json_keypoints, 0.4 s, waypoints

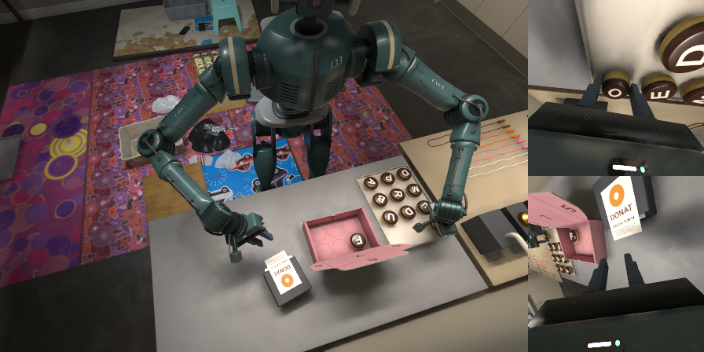R 485 -196 161, 15 55 -82, 22 -83 -52, 30. L 492 437 32, -1 38 -93, -100 1 2, 49. Base. Camera 688 -209 946, -48 5 -88, 14 99 -2
{"right": {"points": [467.3, -261.6, 259.9, 479.3, -174.8, 174.1, 490.1, -216.3, 148.3]}, "left": {"points": [493.3, 391.5, 142.5, 457.5, 437.2, 32.0, 526.2, 436.8, 31.0]}, "base": [0.0, 0.0, 0.000]}

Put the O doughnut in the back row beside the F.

{"right": {"points": [467.2, -261.6, 259.9, 479.2, -174.9, 174.2, 490.0, -216.3, 148.3]}, "left": {"points": [483.0, 358.4, 192.0, 451.1, 406.6, 81.4, 519.0, 401.3, 80.5]}, "base": [-0.1, 0.1, 0.000]}
